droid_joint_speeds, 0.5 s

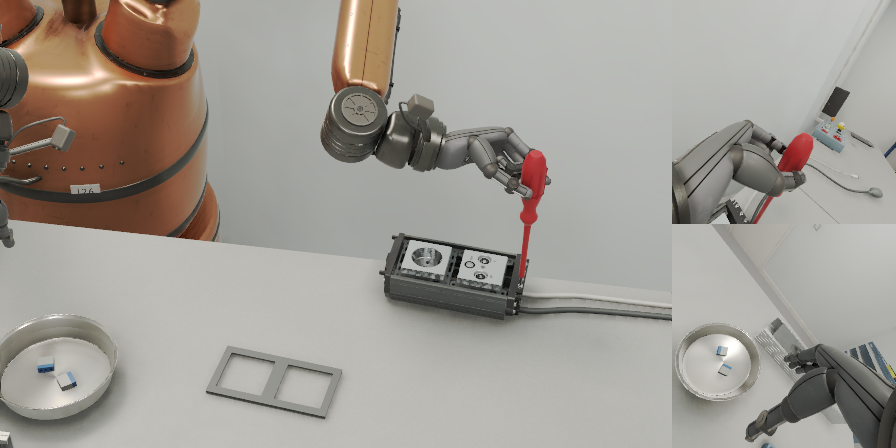R joints -34 57 -4 73 -55 38 67, 595 113 142, 0 0 -100, 100 0 0, 81, tips 13 -10 103, 18 89 104, 3 90 105, -11 90 102. L joints 71 47 54 86 42 -86 14, 430 707 215, 54 79 -29, 82 -57 1, 13, tips 12 -19 105, 13 -52 106, 5 -38 52, -8 -37 47. Torso joints 24. Camera 1452 640 987, -76 -12 -64, -16 99 0

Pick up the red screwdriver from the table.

[0.00, 0.00, 0.00, 0.00, 0.00, 0.00, 0.00, 0.00, 0.000, 0.000, 0.000, 0.000, 0.000, 0.000, 0.000, 0.000, 0.000, 0.000, 0.000, 0.000, 0.04, -0.01, -0.01, 0.06, -0.03, 0.07, 0.02, 1.00, 0.004, -0.016, -0.006, 0.003, 0.013, -0.008, 0.000, 0.000, 0.000, 0.000, 0.000, 0.000, 0.000]
